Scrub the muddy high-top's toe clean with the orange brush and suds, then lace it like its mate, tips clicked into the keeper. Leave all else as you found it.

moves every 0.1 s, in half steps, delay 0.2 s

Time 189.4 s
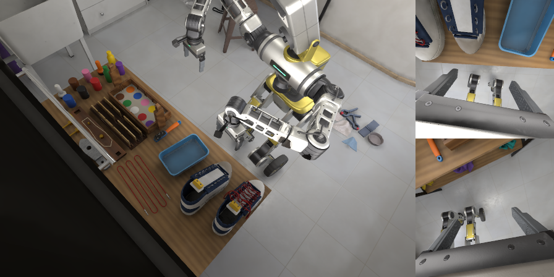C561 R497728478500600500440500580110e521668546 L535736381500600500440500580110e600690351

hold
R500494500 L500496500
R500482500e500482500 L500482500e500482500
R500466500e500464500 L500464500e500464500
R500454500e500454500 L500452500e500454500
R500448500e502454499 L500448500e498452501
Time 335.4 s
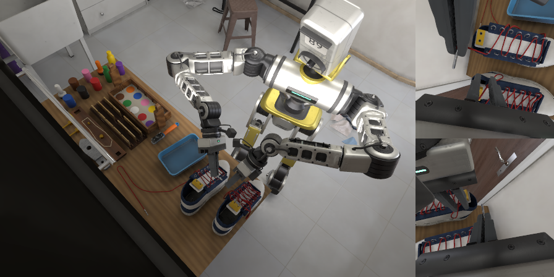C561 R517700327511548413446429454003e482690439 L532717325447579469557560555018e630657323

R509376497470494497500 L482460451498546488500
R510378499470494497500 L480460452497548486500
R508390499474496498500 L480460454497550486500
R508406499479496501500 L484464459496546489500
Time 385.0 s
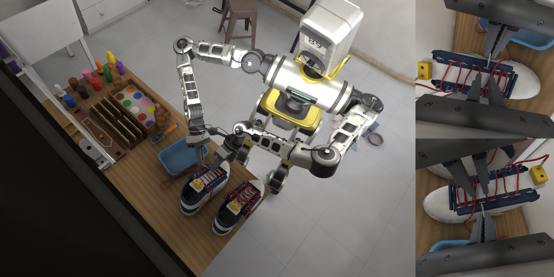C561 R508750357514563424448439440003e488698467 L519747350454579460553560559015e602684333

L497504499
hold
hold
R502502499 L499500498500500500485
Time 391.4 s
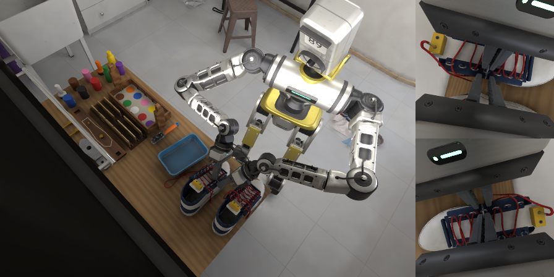C561 R521745340481576438447439441003e490719432 L526746334431572489553560559015e629689317

hold
hold
hold
R500500500500500500510
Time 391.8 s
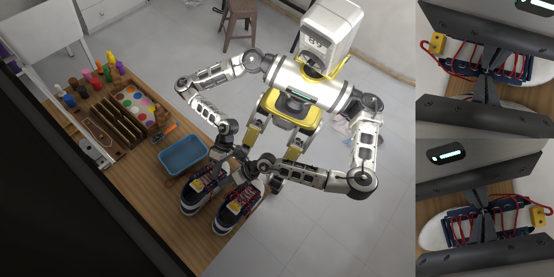C561 R521745340481576438447439441003e490718432 L526746334431572489553560559003e629688317

hold
hold
hold
R501494504 L504500494497498499500
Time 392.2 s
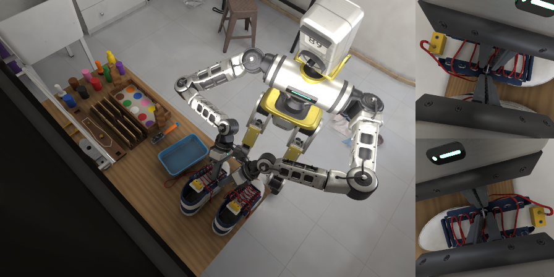C561 R521745340481576438447439441013e490718432 L526746334431572489553560559003e629688317

R506482511 L513502483494494496500
R509478514497496497500 L520500477490488489500
R511486507492490490500 L520494479483480480500
R514494497487486485500 L520492485482478478500
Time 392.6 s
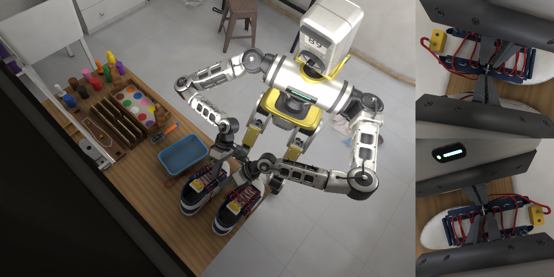C561 R521743341481576438447439441013e490718432 L527746333433572486553561559003e630688316

R519494487486484484500 L519494487486484484500
R525494481486484484500 L518492492491490490500
R525498479485484486500 L516486503
R518502485488488489500 L513482513
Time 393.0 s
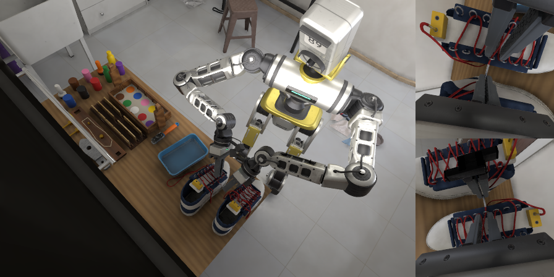C561 R525741341495572431447440441013e489717438 L531745329446578469553560560003e625683318

R511502488494494494500 L510480518
R506504492499498498500 L506484517
L501494508499500498500e493486504
L499500503
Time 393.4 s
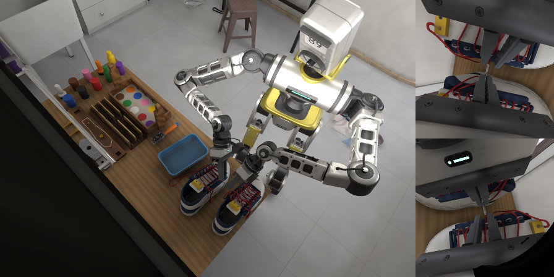C561 R529741338506566426447439441013e489718440 L535742331448578467553561559003e626680318

hold
hold
hold
R500500500500500500487
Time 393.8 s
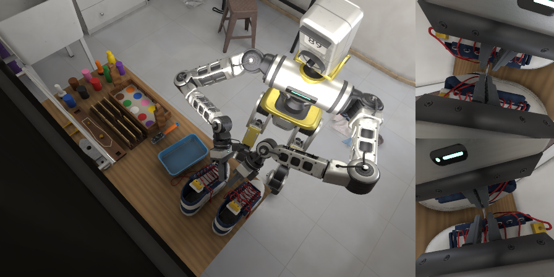C561 R529741337506567426447439441013e490718439 L535741332448579466553560559003e625679319

hold
hold
R500500500
L499500498501500502515
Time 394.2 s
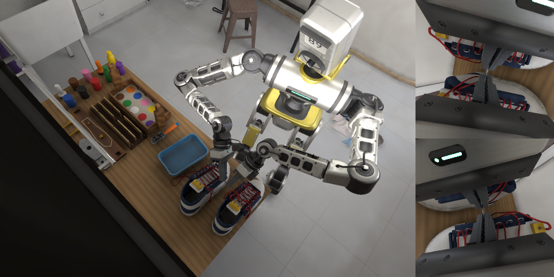C561 R529741337506567426447439441003e490718439 L535741332448579466553560559003e625679319

hold
L500500500500500500500
L501500502
R499496503 L501498502
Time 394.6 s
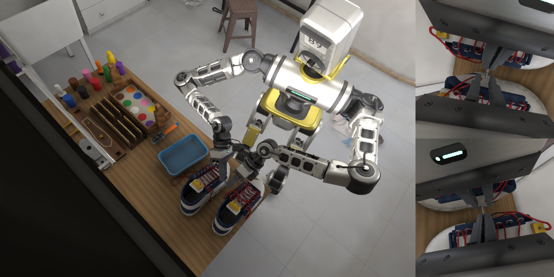C561 R529741337506567426447439441003e490718439 L535741332448578467553561559018e625679318

R491468518498500501500 L508490504
R482436533496502499500 L515478508
R454412534492502501500 L518472511
R428398524488502502500 L516474511
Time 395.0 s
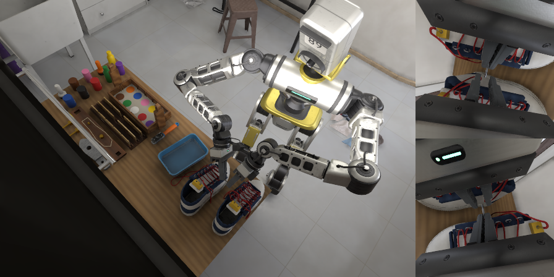C561 R528739339506566426447439441003e489716441 L535740332448579467553560559018e626678318

R415392522485502501500 L511484507
R420390525483502499500
R435384532477500499500
R452376541472498499500
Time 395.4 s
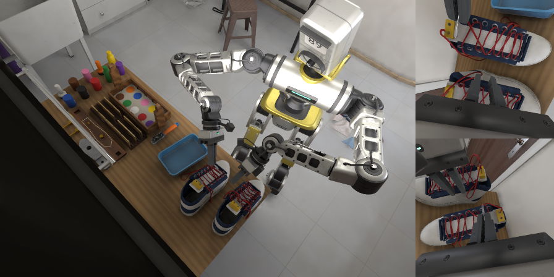C561 R515718345505560420447434447003e485702453 L539735334448578467553561559018e628675318

R463372546470496497500
R463370546470496497500
R459372541470494497500
R456372538472494499500
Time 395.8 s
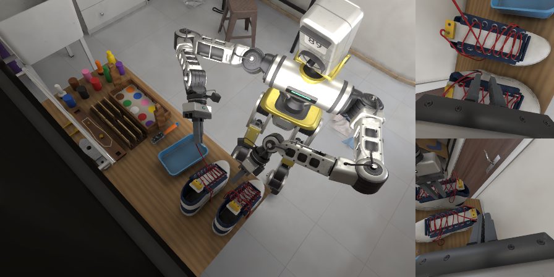C561 R503691353506544410446426460003e489686471 L539735334448579467553561559018e628675318

R456372538473494501500
R456372540473494502500
R456372538477494506500
R458374537480496511500
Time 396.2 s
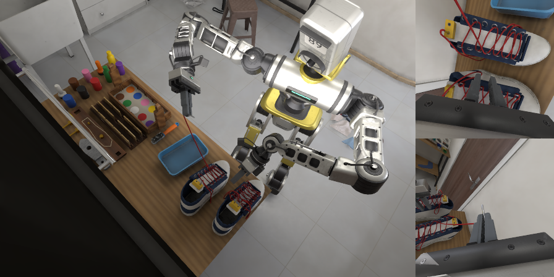C561 R494663362510524403447419475003e495678482 L539735334448579467553560559018e628675318

R459382535483500512500
R462392532487502511500e460530410
R468410525489500510500e465510415 Le502498499
R475430519492500507500
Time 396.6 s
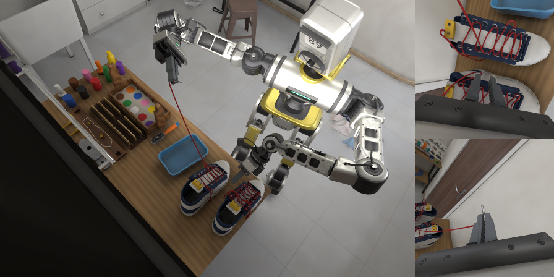C561 R483633372511508401455412487003e487684468 L539735335448579467553561559018e628675318

R487460511495502504500
R495486504
R498498501
hold
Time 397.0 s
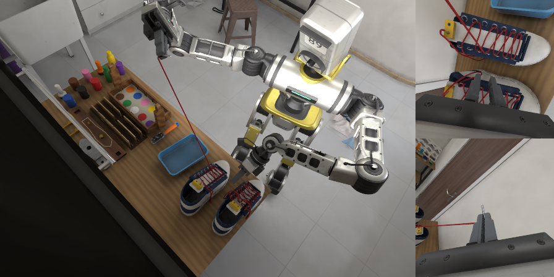C561 R479620375511504401458409492003e484683459 L539735334448579467553560559018e628675318

hold
hold
hold
hold
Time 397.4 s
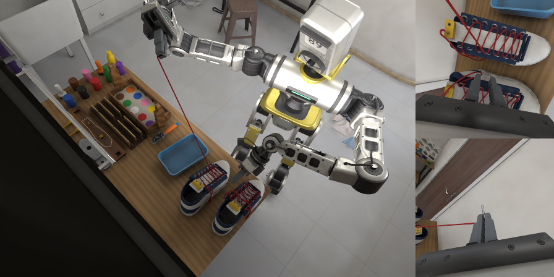C561 R479620375511504401458409492003e484683459 L539735334448579467553560559018e628675318

hold
hold
hold
hold
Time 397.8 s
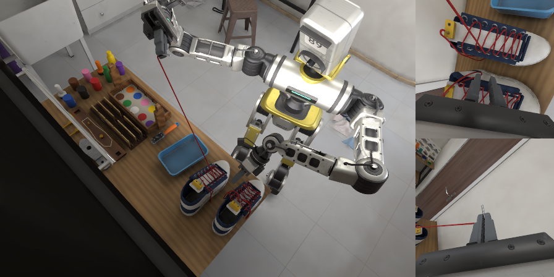C561 R479620375511504401458409492003e484683459 L539735334448579467553560559018e628675318

hold
hold
hold
hold
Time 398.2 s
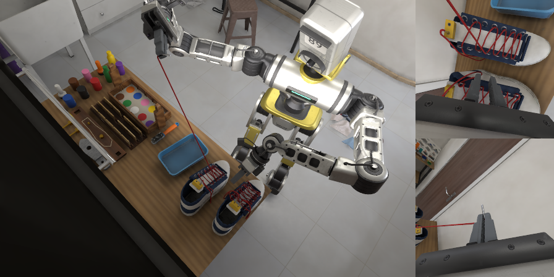C561 R479620375511504401458409492003e484683459 L539735334448579467553560559018e628675318

R503548497505500496500
R506598494511500490500
R510618492515498487500e564460637
R512618492515498489500e565446607
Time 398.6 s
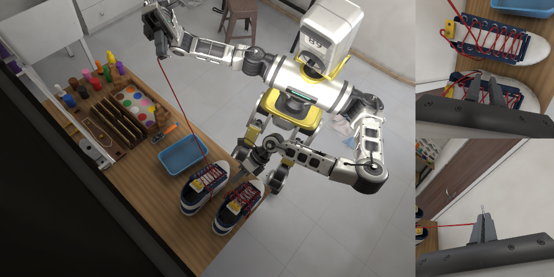C561 R479627375511506401456411490003e488684471 L539735334448579467553560559018e628675318

R512624479520502489500
R515628463523504492500
R522632453526506496500
R523630450527506498500
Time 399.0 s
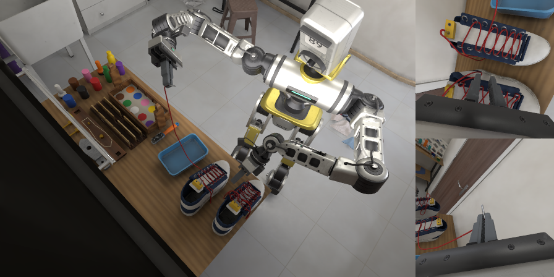C561 R481650372511516402450416481003e497676485 L539735335448578467553561559018e628675318

R522630451527506499500
R513630451529504499500
R493630454530504501500
R472630454530504503500 L495500504
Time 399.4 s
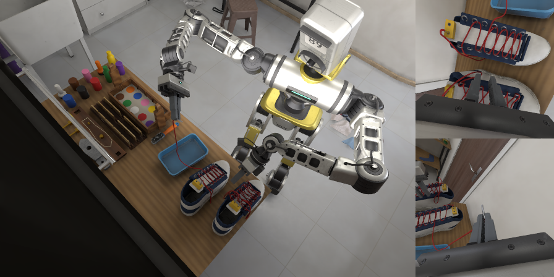C561 R486679362508534406447422467003e495676482 L539735334448579467553560559018e628675318

R462630456531504504500 L466498518499498498500
R465628459531504504500 L435494532497496497500
R478622472528502501500 L421492541494496496500
R501608489522500501500 L423496540497496497510
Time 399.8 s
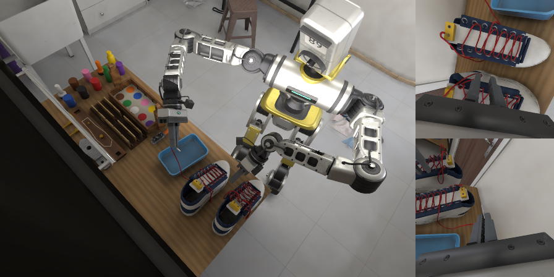C561 R482707351505555416447431451003e487691468 L536735336448579466553560560018e625675319

R541586522510496499500 L430506530497496499500
R575566549500494494500 L442514515497498499500
R582554551496492493500 L466512507
R573546530496492493500
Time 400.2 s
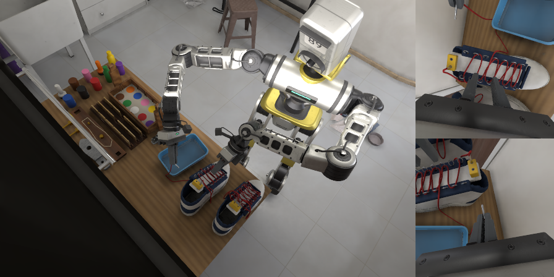C561 R483731349505567426447439441003e487700462 L519735344452579463553560560028e607677329

R552534491496496495500
R530522463
R513510468
R503504489
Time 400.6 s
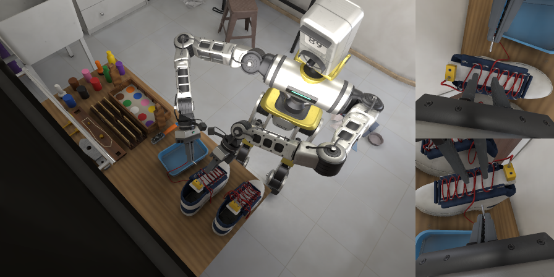C561 R498741355512564424447439441003e488696468 L515736345452579462553561559028e604678332

hold
hold
hold
hold
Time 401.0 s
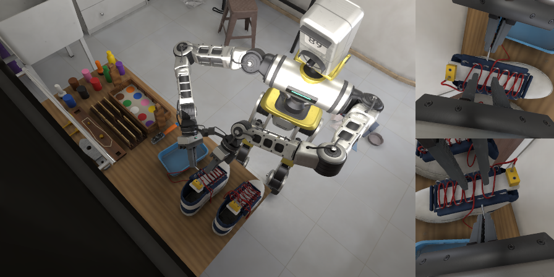C561 R500742351512564424447439441003e488701465 L515736345452579462553561559028e604678332

hold
R503500497499498498500 L497504497499498498487
R507500496 L494508496497496497500
R507500496497496497500 L492512496496496495500
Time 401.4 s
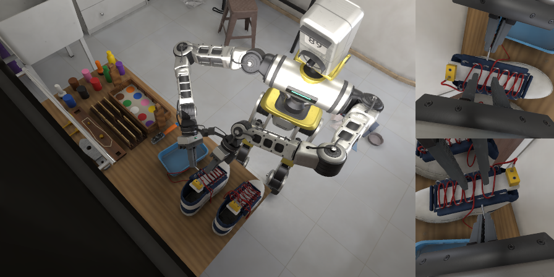C561 R500742351512564424447439441003e488701465 L515736344452579462553561559028e604678332

R509498495 L492512496497496497500e489500512
R511498490 L494512494e490498509
R516498486 L493512492e497504503
R520498483 L493512492
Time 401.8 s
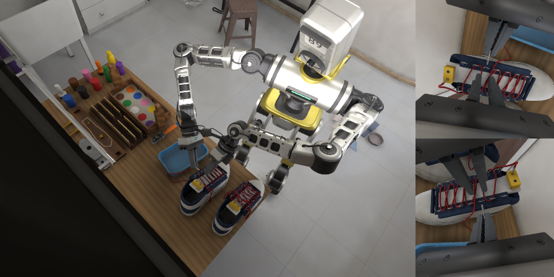C561 R501742350515562423447439441003e488702464 L513738344455580459553560560015e601679335

R520498485 L494512494
R513500489 L497508497
R503500497
hold
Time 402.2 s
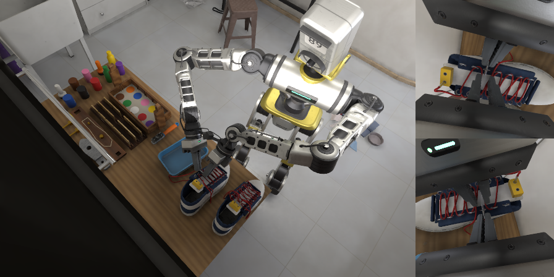C561 R505742347515562423447439441003e488706461 L512741342455579459553561560015e600680335

L500500500499500498485
hold
hold
hold
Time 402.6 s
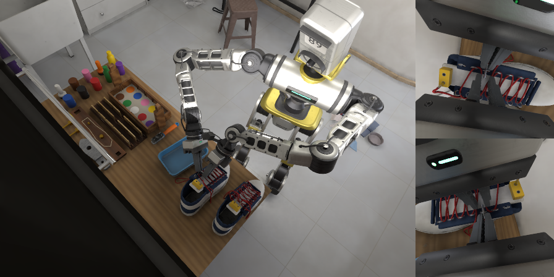C561 R506742347515562423447439441003e488707460 L512741342456580459553560560014e600681336

hold
hold
hold
hold
